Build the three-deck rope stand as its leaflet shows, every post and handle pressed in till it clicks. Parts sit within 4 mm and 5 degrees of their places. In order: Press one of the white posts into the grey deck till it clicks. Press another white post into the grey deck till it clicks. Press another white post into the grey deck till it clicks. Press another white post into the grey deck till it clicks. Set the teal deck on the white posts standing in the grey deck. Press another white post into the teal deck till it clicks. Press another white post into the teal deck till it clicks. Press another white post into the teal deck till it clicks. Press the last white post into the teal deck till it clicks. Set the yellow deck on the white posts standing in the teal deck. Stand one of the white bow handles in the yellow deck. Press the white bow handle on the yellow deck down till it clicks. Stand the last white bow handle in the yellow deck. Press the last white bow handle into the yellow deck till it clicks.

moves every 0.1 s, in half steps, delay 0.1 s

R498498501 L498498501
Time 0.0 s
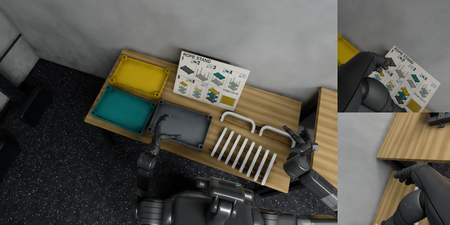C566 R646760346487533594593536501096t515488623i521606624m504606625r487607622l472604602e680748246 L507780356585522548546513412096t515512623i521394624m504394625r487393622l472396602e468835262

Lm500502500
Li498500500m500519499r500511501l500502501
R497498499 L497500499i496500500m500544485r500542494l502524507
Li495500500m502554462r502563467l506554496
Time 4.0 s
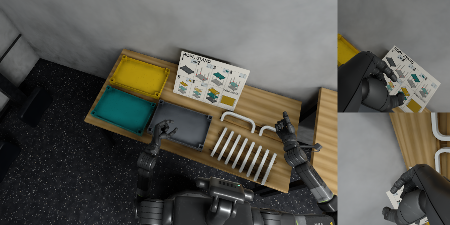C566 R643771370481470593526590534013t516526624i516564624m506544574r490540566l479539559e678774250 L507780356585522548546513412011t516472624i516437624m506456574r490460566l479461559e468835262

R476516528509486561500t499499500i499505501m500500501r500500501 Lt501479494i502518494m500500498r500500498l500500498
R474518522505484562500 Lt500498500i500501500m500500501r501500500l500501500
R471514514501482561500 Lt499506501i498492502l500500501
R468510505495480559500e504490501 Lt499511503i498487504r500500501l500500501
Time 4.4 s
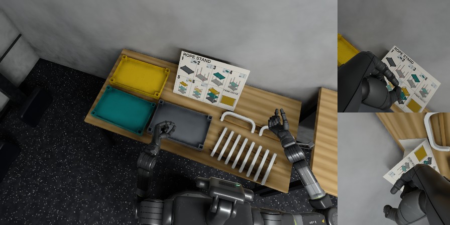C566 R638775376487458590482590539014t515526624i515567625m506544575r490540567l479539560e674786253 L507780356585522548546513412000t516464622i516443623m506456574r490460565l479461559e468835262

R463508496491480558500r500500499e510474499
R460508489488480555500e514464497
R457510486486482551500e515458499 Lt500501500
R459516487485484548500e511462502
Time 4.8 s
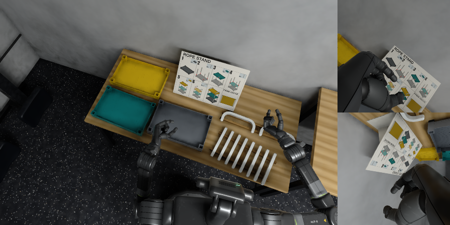C566 R631777375492460591442576529015t515525624i515568625m506544575r490540566l479539560e676783253 L507780356585522548546513412012t515472624i515434626m506456575r490460566l478461560e468835262

R460520489483486548500e503488503
R456530490479488550500
R448542491476488553500
R445554494474492558500
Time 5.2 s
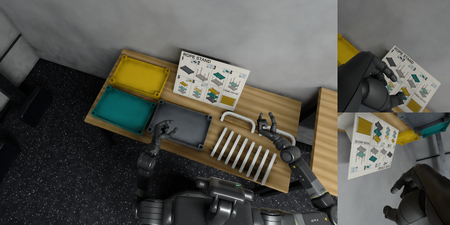C566 R623783373496470595417554514015t515525624i515568625m506544575r490540566l479539560e676781253 L507780356585522548546513412013t515473624i515434626m506456575r490460566l478461560e468835262

R446564496471496557500
R447572500470500553500
R449570501473502544500
R460556499478504533500
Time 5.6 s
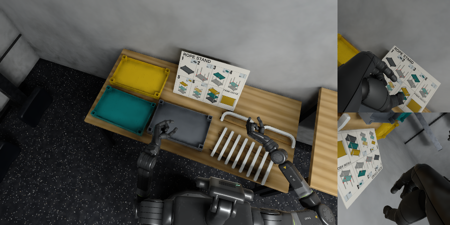C566 R613798373503489599402519505015t515525624i515568625m506544575r490540566l479539560e671794255 L507780356585522548546513412013t515473624i515434626m506456575r490460566l478461560e468835262

R470540498483504523500
R478526499486502515500
R482520498489502510500
R486514496492502507500
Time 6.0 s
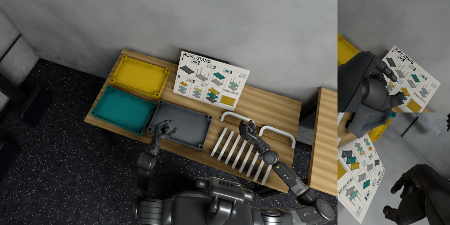C566 R607806373506502600400504506015t515525624i515568625m506544575r490540566l479539560e670793259 L507780356585522548546513412013t515473624i515434626m506456575r490460566l478461560e468835262

R488514496492502507500
R484516497490502508500
R482520496488504508500
R476522493484504510500
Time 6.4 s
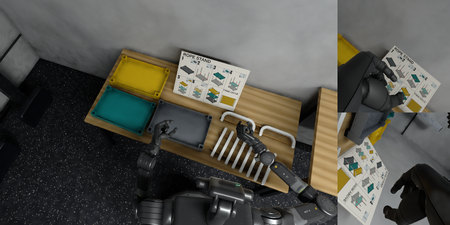C566 R604810373507509599400499507015t515525624i515568625m506544575r490540566l479539560e672789263 L507780356585522548546513412013t515473624i515434626m506456575r490460566l478461560e468835262

R471526491482506510500
R467530491479510512500
R462534488475512513500
R458534483470514511500
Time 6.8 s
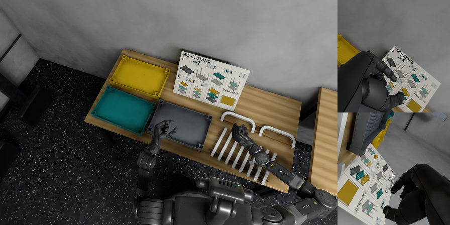C566 R599817371512523597401492514015t515525624i515568625m506544575r490540566l479539560e672786269 L507780356585522548546513412013t515473624i515434626m506456575r490460566l478461560e468835262

R455534480467516509500
R450536478462520507500
R442542474458524506500
R436550470453528506500e452516574
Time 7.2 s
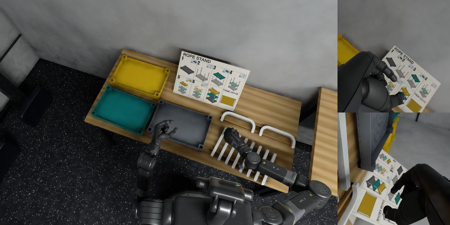C566 R590826367521546586405491528015t515525624i515568625m506544575r490540566l479539560e668785278 L507780356585522548546513412013t515473624i515434626m506456575r490460566l478461560e468835262

R438556469455528505500
R451552475465524502500
R467546484477518502500
R484532491488510502500
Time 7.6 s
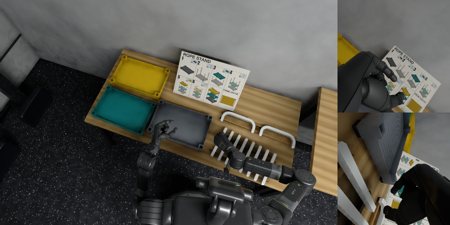C566 R579838361533568565411499546015t515525624i515568625m506544575r490540566l479539560e658790291 L506780356585522548546513412013t515473624i515434626m506456575r490460566l478461560e468835262

R494518496
R499506498
R499500498500500500500
hold
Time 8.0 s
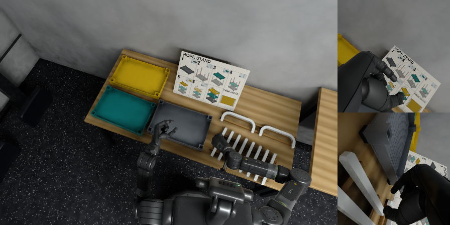C566 R578842360535571562413500549015t515525624i515568625m506544575r490540566l479539560e655794293 L506780356585522548546513412013t515473624i515434626m506456575r490460566l478461560e468835262

hold
R500498500
hold
hold
L499496496
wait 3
R499512498
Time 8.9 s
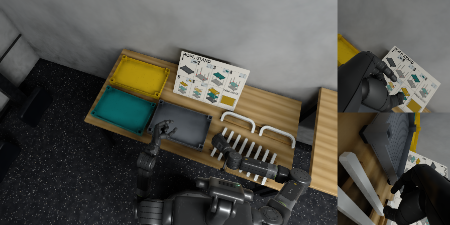C566 R577842360535571562413500549015t515525624i515568625m506544575r490540566l479539560e655794293 L506780356585522548546513412013t515473624i515434626m506456575r490460566l478461560e468835262

R502526499
R502542499
R502548499t500502500i500498500
R499540498t500504500i500495500
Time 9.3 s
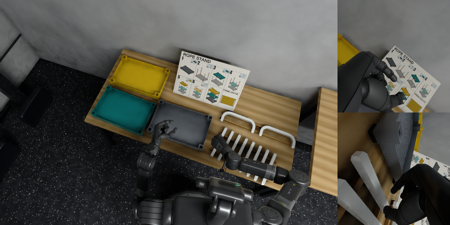C566 R578848360535571562413500549015t515525624i515568625m506544575r490540566l479539560e654796292 L506780356585522548546513412013t515473624i515434626m506456575r490460566l478461560e468835262

R501526497e496508499
R499510498t500503500i500495500
Rt500503500i500495500
Ri500495500
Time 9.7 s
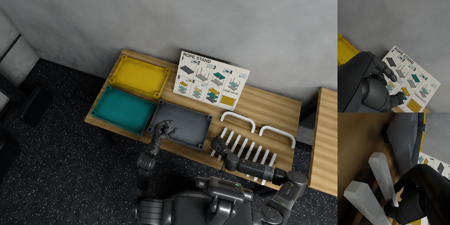C566 R578854360535571562413500549008t515530624i515562625m506544575r490540566l479539560e653799291 L506780356585522548546513412013t515473624i515434626m506456575r490460566l478461560e468835262

Rt500503500i501495500
Rt500499500i500498499
R502496499t501504499i501495498m500500499r500500499l500500499
R502482499t501509498i501491497m500500497r500500497l500500497
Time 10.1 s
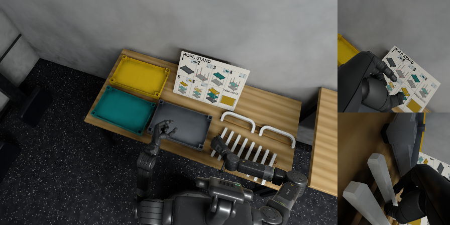C566 R578853360535571562413500549006t515530624i516559625m506544575r490540566l479539560e653798291 L506780356585522548546513412013t515473624i515434626m506456575r490460566l478461560e468835262

R500464500t501512497i502491497
R498444501499502503500m500500497r500500497l501500497
R496436506497506510500t501511497i502490497m500500497r500500497
R492442520492518526500m500500497r500500497l501500498
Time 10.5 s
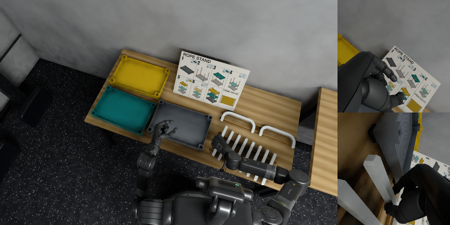C566 R578846360534572561413499550004t515532624i517558625m506544571r490540562l479539556e654796292 L506780356585522548546513412013t515473624i515434626m506456575r490460566l478461560e468835262

R487452534487530541500m500500497r500500497l500500498
R485462541484538550500e486504514
R485468541485538552500m500500497r500501497l500500498
R487468541485538552500
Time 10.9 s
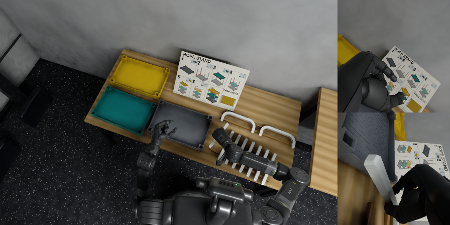C566 R575837367523585547429481568004t515532624i517558625m507544568r490540559l479539554e653795294 L506780356585522548546513412013t515473624i515434626m506456575r490460566l478461560e468835262

R487466541485536552500t501511497m500500497l500501498 L501498497
R489464542485536552500
R492462543483536553500m500501497r499501499l500501499
R492458543483534553500
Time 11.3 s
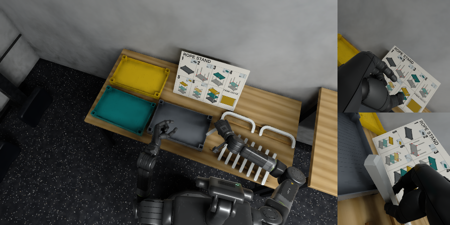C566 R572831375499594534459469586004t515532624i517558625m507544564r491541557l479540552e650798296 L506780356585522548546513412013t515473624i515434626m506456575r490460566l478461560e468835262

R492456543483534553500e483504512
R491456541483534553500r500502499l500501499
R494454542481532553500
R493456541481532553500
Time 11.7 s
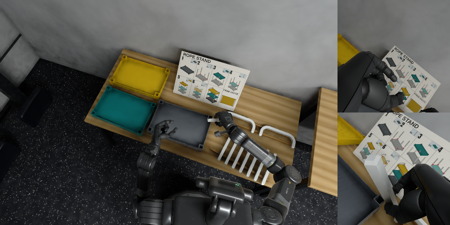C566 R569822384470592525493472596005t515532624i517558625m507545563r490542556l478541551e646799298 L506780356585522548546513412013t515473624i515434626m506456575r490460566l478461560e468835262

R495456540480532552500
R496464537479530550500
R496472536481528547500
R497490527486522537500
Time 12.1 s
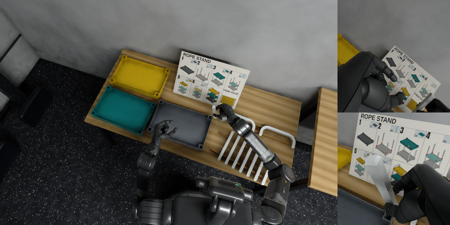C566 R567814393443579522522490597005t515532624i517558625m507545563r490543556l478542551e640801301 L506780356585522548546513412013t515473624i515434626m506456575r490460566l478461560e468835262

R497506516492514524500
R498512507496506512500
R501512502
R500504500
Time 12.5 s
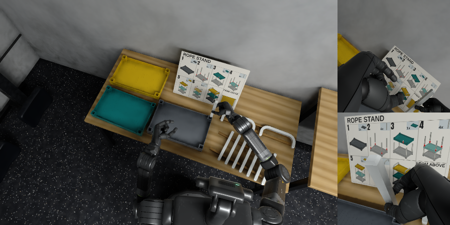C566 R566815396433571522531500595005t515532624i517558625m507545563r490543556l478542551e636804301 L506780356585522548546513412013t515473624i515434626m506456575r490460566l478461560e468835262

hold
R499498498500500500500
Rt503511497
hold
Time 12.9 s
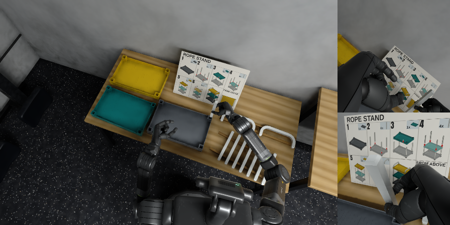C566 R566816396433571522531500595005t515532624i517558625m507545563r490543556l478542551e636805301 L506780356585522548546513412013t515473624i515434626m506456575r490460566l478461560e468835262

hold
hold
R501494497
hold
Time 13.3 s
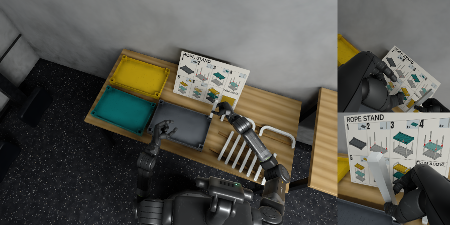C566 R566816396433571522531500595005t517532624i517558626m507545563r490543556l478542551e636805301 L506780356585522548546513412013t515473624i515434626m506456575r490460566l478461560e468835262

hold
R499498498
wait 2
R499500498e504496501
R499504498
R501510497503500501500
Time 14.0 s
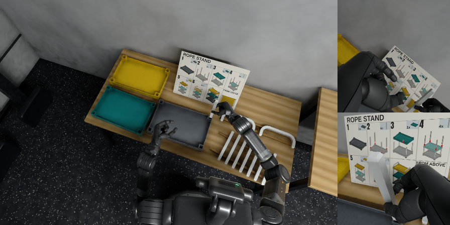C566 R566816396433571522531500595005t517532624i517558626m507545563r490543556l478542551e637805301 L506780356585522548546513412013t515473624i515434626m506456575r490460566l478461560e468835262

R499514498504500501500t500511497
R500516500
R500518500
R501522497
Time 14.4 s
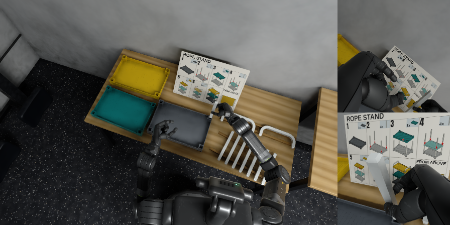C566 R566818396433570523531498595005t516532624i517558626m507545563r490543556l478542551e637806300 L506780356585522548546513412013t515473624i515434626m506456575r490460566l478461560e468835262

R499524498
R499520498
R499516498
hold
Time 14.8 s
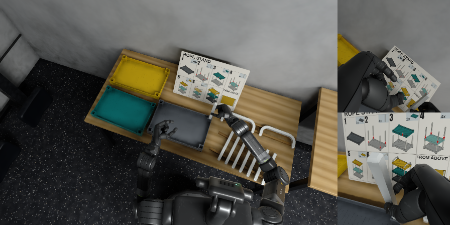C566 R566823396433570523531498595004t516532624i517558626m507545563r490543556l478542551e636808298 L506780356585522548546513412013t515473624i515434626m506456575r490460566l478461560e468835262

hold
hold
R502514495497500499500t502521493i503480492m500500501r500500501l501500501
R506528492495500498500t504533485i506468483m500500502
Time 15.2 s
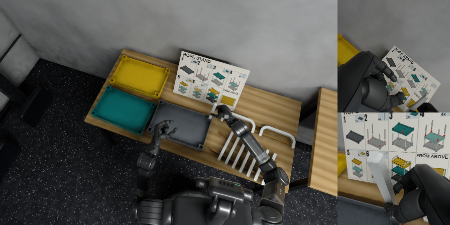C566 R566825396433570523531498595004t516532624i517558626m507545563r490543556l478542551e636808298 L506780356585522548546513412013t515473624i515434626m506456575r490460566l478461560e468835262

R506544487492502496500t504538480i506463477m500500501l500500501
R506556487492502494500
R507558485490500495500i507461476m500500499r500500499
Rt500534482l500500499
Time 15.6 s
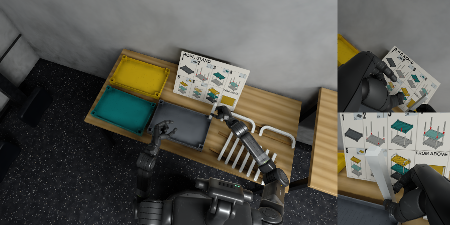C566 R566827395433570523532498595001t522537622i517561626m507545564r490543557l478542552e636809297 L506780355585522548546513412013t515473624i515434626m506456575r490460566l478461560e468835262

R503530497495502498500t498532483
R499508503497502499500
R499506504497500499500e502496506
R501506502497500499500
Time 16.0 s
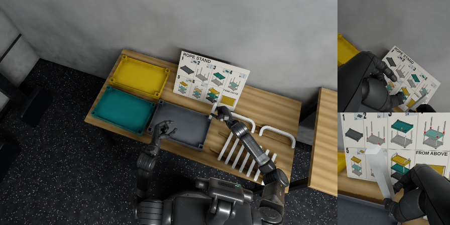C566 R566826395433570524531498595001t521538622i516561626m507545563r490543556l478542551e636809297 L506780356585522548546513412013t515473624i515434626m506456575r490460566l478461560e468835262

hold
hold
hold
R504522499495502498500t501538477i510454470
R505534496t502539476i511453468
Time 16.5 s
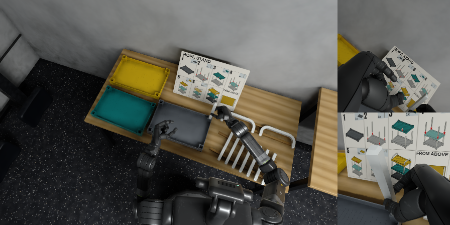C566 R566826395433570523531498595001t521538622i516561626m507545563r490543556l478542551e636809297 L506780356585522548546513412013t515473624i515434626m506456575r490460566l478461560e468835262

R507552491490502497500
R509570488487502494500
R509572488i510451468
hold
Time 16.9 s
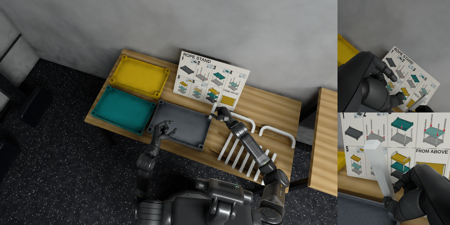C566 R566829394433571523531499595000t525541621i516565626m507545563r490543556l478542551e636809297 L506780355585521548546514412013t515473624i515434626m506456575r490460566l478461560e468835262

R504528501493502498500
R501506508496502499500
R499502509497502499500
hold
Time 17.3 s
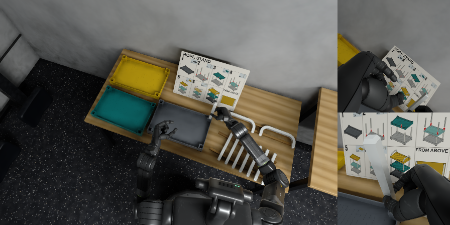C566 R566829395433570523531498595000t525541621i516565626m507545563r490543556l478542551e636810296 L506780356585522548546513412013t515473624i515434626m506456575r490460566l478461560e468835262

hold
R500506500
hold
R499504503498500501500t498519491i505471489
R499500504t501500500i500499500
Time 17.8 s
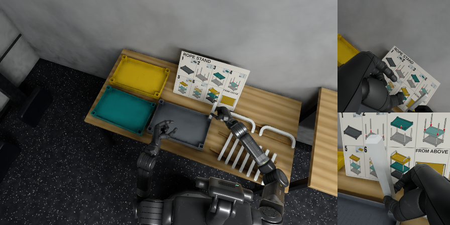C566 R566829395433571524531498595000t524542621i515565626m507545563r490543556l478542551e636810297 L506780356585522548546513412013t515473624i515434626m506456575r490460566l478461560e468835262

R498498505501500502500t500499500i500501500
Rt500500499i500503500
Rt500500499i500502499
R500496500t500499500i500503500
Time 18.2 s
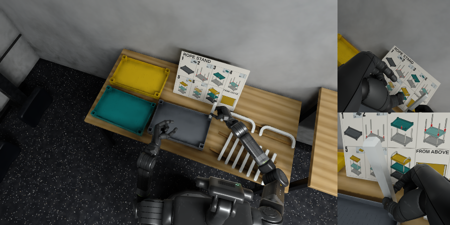C566 R566829396433570524531498595003t524538621i515567626m507545563r490543556l478542551e635810297 L506780356585522548546513412013t515473624i515434626m506456575r490460566l478461560e468835262

R509496497t496492502i500503500m500499504r500500503l501499503
R523496492t493488503i500501500m500498507r500499504
R541496483t492490503i500499500m500498507r500498507l501498506
R556494478501500497500t495495501m500500506e550484474
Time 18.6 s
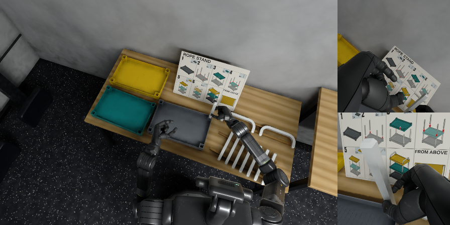C566 R568828396433570524531498595011t520531623i515570626m507544567r490542559l478541553e637810296 L506780356585522548546513412013t515473624i515434626m506456575r490460566l478461560e468835262

R557496469504492488500r500501503l500500503
R543502459508480474500m500500502r500500502l500500502
R528506452512468462500m499500502r500500502l500500502
R516510450516462454500r500499502
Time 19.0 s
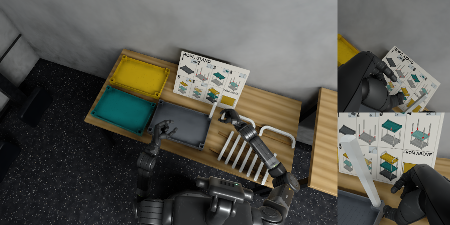C566 R579828390438575522525493596015t516526624i515569626m507543573r490541564l478540558e647805291 L506780356585522548546513412013t515473624i515434626m506456575r490460566l478461560e468835262

R510512450517462452500m500501501
R508514451517462452500
R507514449517462452500
R507514449517462453500
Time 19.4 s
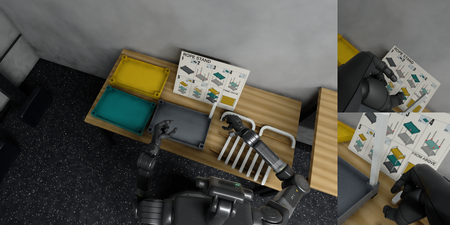C566 R582832379460590518494478597015t516526624i515569626m506543574r490541566l478539559e655799288 L506780356585522548546513412013t515473624i515434626m506456575r490460566l478461560e468835262

R505512449517464453500
R506512451517464452500
R505508454517464453500
R504504456517462453500
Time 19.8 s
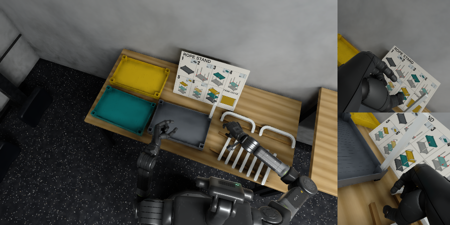C566 R585835369488597523461474588015t516526624i515569626m507544574r490541566l478539559e660795285 L506780356585522548546513412013t515473624i515434626m506456575r490460566l478461560e468835262

R502502459517462453500
R501500460519464453500e511476500
R501502461519464453500e511480500
R503506461519462453500
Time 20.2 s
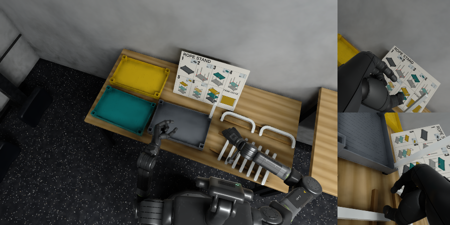C566 R586836361512593535432482571015t516526624i515569626m507544574r490541566l478539559e663791284 L506780356585522548546513412013t515473624i515434626m506456575r490460566l478461560e468835262

R503516465515466459500
R502522476512476468500
R501524485506486481500
R499522492503494490500
